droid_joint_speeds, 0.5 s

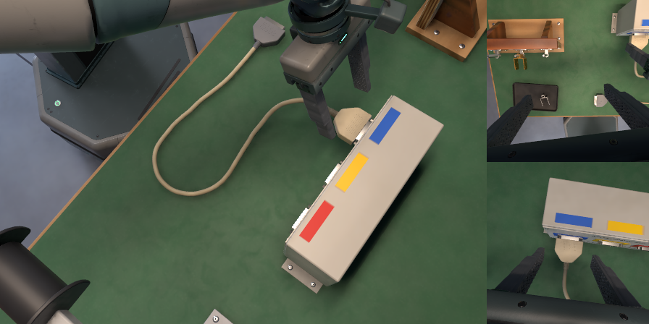R joints 97 18 -113 78 -99 63 -108, 782 -106 109, 34 -4 -94, -13 -99 0, 84. L joints 98 20 -84 68 93 -101 48, 730 135 287, 0 0 -100, 0 -100 0, 128. Torso joints 708. Camera 829 -409 715, -21 24 -95, 87 49 -7

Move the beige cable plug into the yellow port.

[-0.08, -0.04, -0.01, -0.14, -0.01, -0.05, -0.07, 0.35, 0.00, 0.00, 0.00, 0.00, 0.00, 0.00, 0.00, 0.00, 0.000]
